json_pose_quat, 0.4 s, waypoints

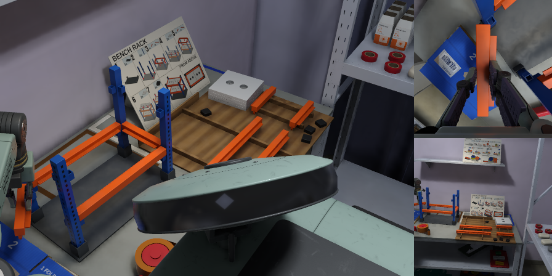R 774 -43 198, 15 3 -99, -65 -75 -12, 22. Base. Camera -38 352 1043, 43 -65 -63, -83 -56 2
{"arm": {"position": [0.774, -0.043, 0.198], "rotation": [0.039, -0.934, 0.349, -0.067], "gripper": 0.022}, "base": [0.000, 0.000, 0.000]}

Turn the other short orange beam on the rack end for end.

{"arm": {"position": [0.771, -0.051, 0.194], "rotation": [0.009, -0.980, 0.180, -0.081], "gripper": 0.012}}
